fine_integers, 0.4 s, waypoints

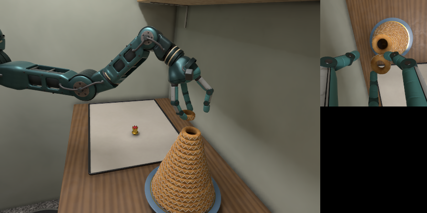R 463 -580 326, 12 -35 -93, -29 88 -37, 58, tips 0 -43 153, 30 17 157, -30 17 157. Base. Camera -3 -859 583, 68 60 -43, 68 -73 7
46328,-57962,32628,-4820,29894,-5728,5775,0,-4254,15253,2986,1724,15712,-2988,1725,15686,0,0,0

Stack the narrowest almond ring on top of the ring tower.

43728,-61938,31398,-4610,29845,-5841,4275,0,-4289,15284,2539,1455,15647,-2516,1441,15592,1,0,1
